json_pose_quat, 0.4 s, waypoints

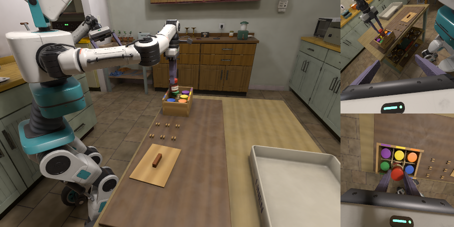R 559 -253 182, 0 0 -100, -78 -63 0, 44. L 421 181 297, 9 -76 -65, -97 7 -22, 128. Base. Camera -61 -994 503, 55 69 -48, 77 -63 -2
{"right": {"position": [0.559, -0.253, 0.182], "rotation": [0.001, 0.901, -0.433, 0.001], "gripper": 0.044}, "left": {"position": [0.421, 0.181, 0.297], "rotation": [0.228, 0.584, -0.695, 0.351], "gripper": 0.128}, "base": [0.000, 0.000, 0.000]}

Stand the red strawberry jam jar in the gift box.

{"right": {"position": [0.557, -0.252, 0.138], "gripper": 0.038}}
